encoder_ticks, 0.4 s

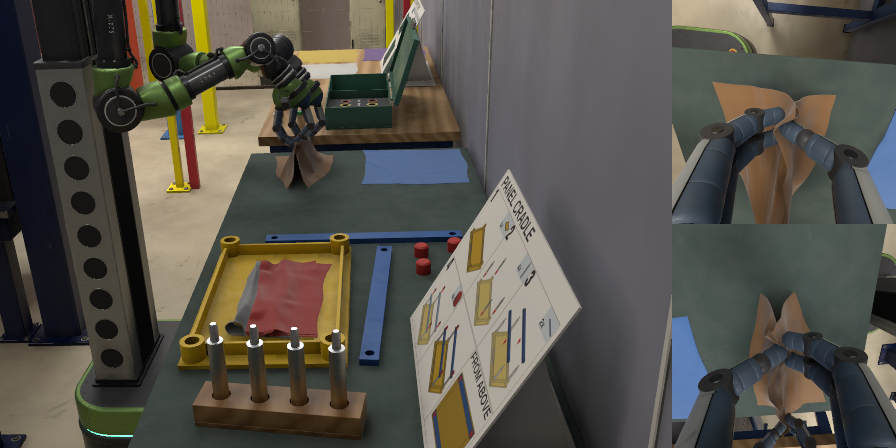R joints -25 -11 122 -16 -75 -156, 421 -96 109, 0 0 -100, -100 -1 0, 0, tips 0 -6 142, 12 7 144, -12 7 144. L joints -25 -10 114 -17 -68 -154, 435 90 63, -1 0 -100, 100 0 -1, 0, tips 0 5 141, 12 -8 145, -12 -7 145. Torso joints 717. Base. Camera 639 -1873 668, -6 91 -40, 100 5 -4
1767,1921,3442,1867,1199,268,0,0,-6,142,12,7,144,-12,7,144,1767,1934,3342,1859,1278,296,0,0,5,141,12,-8,145,-12,-7,145,717,0,0,2048

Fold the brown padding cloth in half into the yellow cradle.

1768,1929,3467,1871,1166,256,0,0,10,133,12,-6,138,-12,-7,138,1768,1925,3418,1860,1218,274,0,0,-11,133,12,6,138,-12,7,138,717,0,0,2048
